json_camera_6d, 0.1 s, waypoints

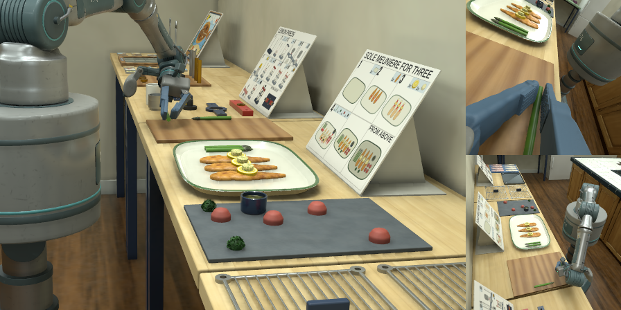R -187 -117 1975, 1 72 -70, -98 -15 -16, 10. Base. Camera 430, 3 -97 -25
{"arm": {"position": [-0.187, -0.117, 1.975], "rotation": [0.220, -0.680, -0.699, -0.976, -0.147, -0.164], "gripper": 0.010}, "base": [0.000, 0.000, 0.000]}

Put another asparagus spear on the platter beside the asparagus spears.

{"arm": {"position": [-0.147, -0.109, 1.905], "rotation": [0.006, -0.675, -0.738, -0.941, -0.254, 0.224], "gripper": 0.007}, "base": [0.000, 0.000, 0.000]}
